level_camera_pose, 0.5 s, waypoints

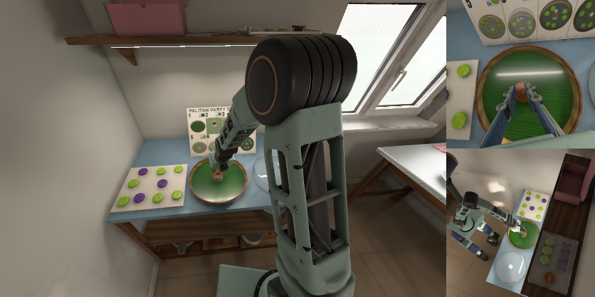R -30 587 506, -14 90 40, 95 1 32, 23. Camera 673, 0 66 75, 100 0 0
R492647376486590540595501532023

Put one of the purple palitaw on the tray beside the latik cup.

R446642370474590535582501558063
